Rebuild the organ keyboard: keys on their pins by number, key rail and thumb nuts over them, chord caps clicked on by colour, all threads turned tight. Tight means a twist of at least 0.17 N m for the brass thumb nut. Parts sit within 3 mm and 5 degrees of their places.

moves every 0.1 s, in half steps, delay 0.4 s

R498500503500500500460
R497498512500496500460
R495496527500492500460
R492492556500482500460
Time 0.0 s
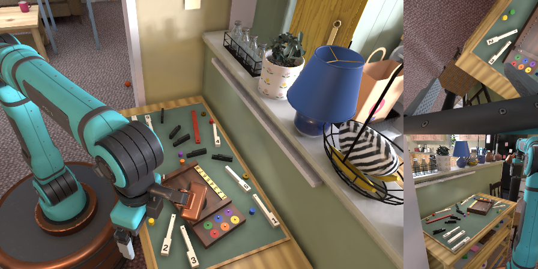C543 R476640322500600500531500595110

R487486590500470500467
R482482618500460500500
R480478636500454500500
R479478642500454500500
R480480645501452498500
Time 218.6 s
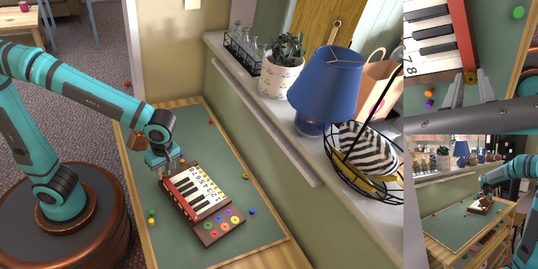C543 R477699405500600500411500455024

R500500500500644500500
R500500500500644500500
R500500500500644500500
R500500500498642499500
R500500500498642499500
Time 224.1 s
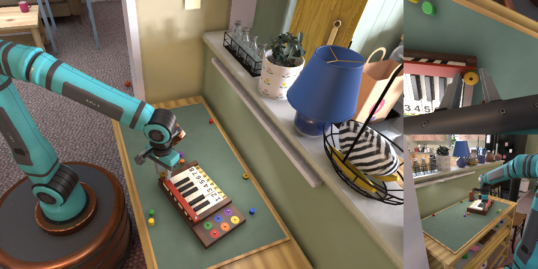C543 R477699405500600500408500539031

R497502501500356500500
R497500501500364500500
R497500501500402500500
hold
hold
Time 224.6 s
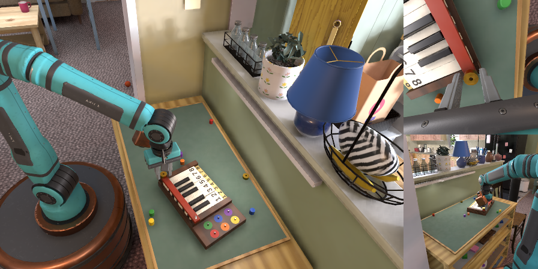C543 R477699405500600500420500440031

R499502502498498499496
hold
R499502502500500500496
hold
R498500499500500500496
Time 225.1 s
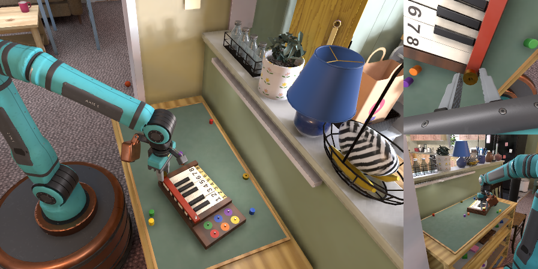C543 R477699405500600500462500407031

hold
R498500499500508500496
R497500501500546500500
R499500502500592500500
R499500502500626500500
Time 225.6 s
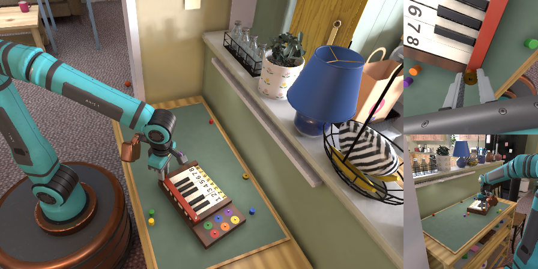C543 R477699405500600500462500407022

R499500502500640500500
R499500502500642500500
R499500502500644500500
R499500502500644500500
R500500500500644500500
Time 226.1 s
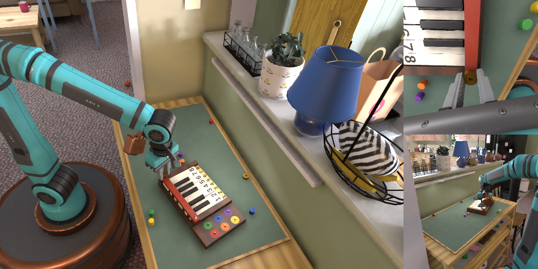C543 R477699405500600500422500438022

R500500500500644500500
R500500500500642500500
R500500500500642500500
R500500500500642500500
R500500500500644500500
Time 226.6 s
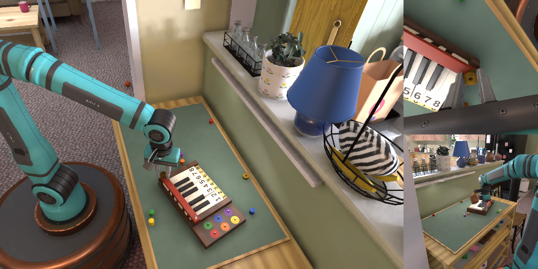C543 R477699405500600500407500536022

R500500500500644500500
R500500500500644500500
R500500500498644499500
R500500500498644499500
R500500500498644499500
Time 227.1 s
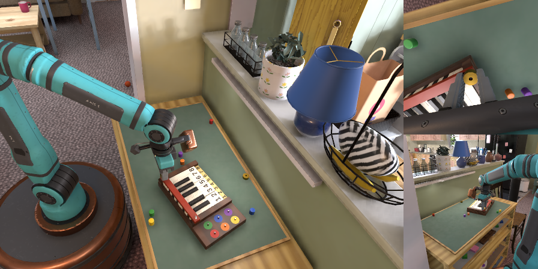C543 R477699405499600500484500599022

R500500500498642499500
R500500500498642499500
R500500500500642500500
R500500500499644502500
R498500499499644502500
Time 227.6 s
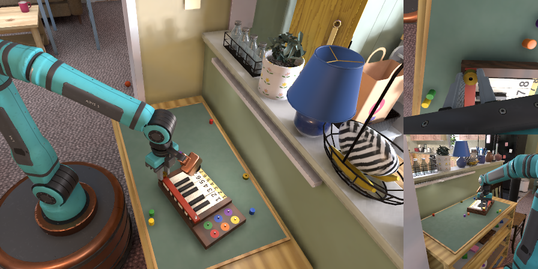C543 R477699405500600501578500563022

R498500499499644502500
R498500499499644502500
R498500499499644502500
R498500499500642500500
R498500499500636500500
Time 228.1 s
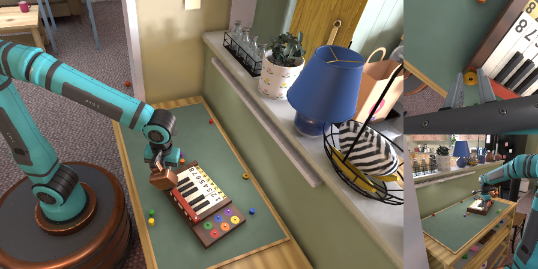C543 R477699405500600500594500465022

R498500499500596500500
R498500499500552500500
hold
hold
hold
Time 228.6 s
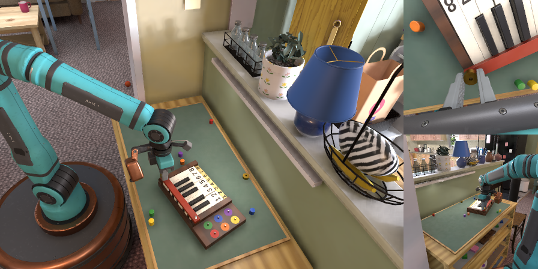C543 R477699405500600500519500402022

R498498499500500500510
R498498499500500500508
R499500502
R499502502
R499502502500492500500
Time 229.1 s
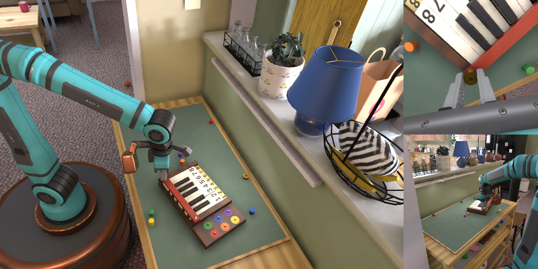C543 R477699405500600500505500400023

R497502501500452500500
R497500501500408500500
R497502501500372500500
R499500502500360500500
R499502502500358500500
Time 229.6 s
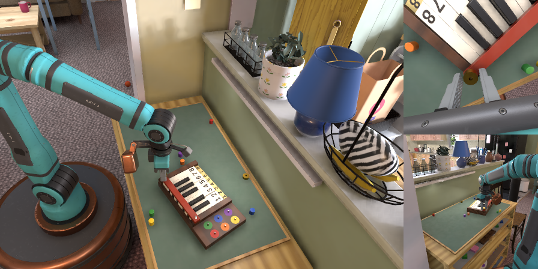C543 R477699405500600500507500400030

R500500500500358500500
R498502499500356500500
R498500499498356499500
R497502501498356499500
R499500502501358498500
